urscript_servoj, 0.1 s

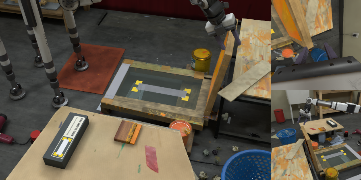R joints -7 102 87 44 -79 -75 55, 1008 -184 546, 51 -3 -86, 86 -5 51, 55. Torso joints 114. Base. Camera 959 -1357 1359, -22 70 -68, 97 25 -5
servoj([-0.1267, 1.7762, 1.5174, 0.7659, -1.3790, -1.3138, 0.9678])
rq_move(127)
set_torso([0.114])
set_base([0.000, 0.000, 0.0000])

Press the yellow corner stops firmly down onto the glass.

servoj([-0.2814, 1.8269, 1.5311, 1.0845, -1.4108, -1.3376, 0.7887])
rq_move(106)
set_base([0.000, 0.000, 0.0007])
